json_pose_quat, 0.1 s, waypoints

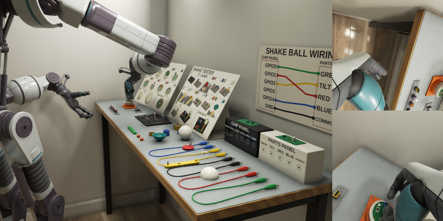R 726 -212 44, -5 3 -100, 83 56 -2, 6, tips 24 39 133, 26 77 135, 9 54 92. L 582 -16 33, -6 -99 -10, -24 -9 97, 119, tips 22 14 152, 30 -130 154, 6 -130 154. Base. Camera -1018 -940 424, 94 27 -23, 27 -96 0
{"right": {"position": [0.726, -0.212, 0.044], "rotation": [0.026, -0.467, -0.884, -0.001], "gripper": 0.006, "thumb": [0.024, 0.039, 0.133], "index": [0.026, 0.077, 0.135], "middle": [0.009, 0.054, 0.092]}, "left": {"position": [0.582, -0.016, 0.033], "rotation": [0.667, 0.734, -0.112, 0.060], "gripper": 0.119, "thumb": [0.022, 0.014, 0.152], "index": [0.030, -0.130, 0.154], "middle": [0.006, -0.130, 0.154]}, "base": [0.000, 0.000, 0.000]}

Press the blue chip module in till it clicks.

{"right": {"position": [0.724, -0.212, 0.048], "rotation": [0.016, -0.467, -0.884, -0.022], "thumb": [0.024, 0.038, 0.133], "index": [0.026, 0.076, 0.135], "middle": [0.009, 0.054, 0.093]}, "left": {"position": [0.583, -0.017, 0.033], "rotation": [0.666, 0.735, -0.116, 0.058]}, "base": [-0.001, 0.000, -0.001]}
